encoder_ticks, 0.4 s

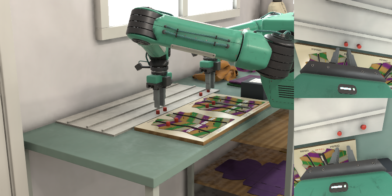R joints 94 55 -100 117 -91 83 -114, 508 -255 58, -1 1 -100, -9 -100 -1, 25. L joints 106 26 -117 101 101 -69 65, 568 94 55, 0 1 -100, -9 -100 -1, 25. Torso joints 501. Base. Camera -311 1580 532, 52 -82 -25, -85 -53 -2
3113,2679,915,3379,1016,2993,754,25,3259,2346,720,3202,3196,1263,2783,25,501,0,0,2048

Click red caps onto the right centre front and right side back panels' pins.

3101,2729,921,3288,1015,2993,614,25,3241,2325,724,3162,3193,1265,2771,25,501,0,0,2048
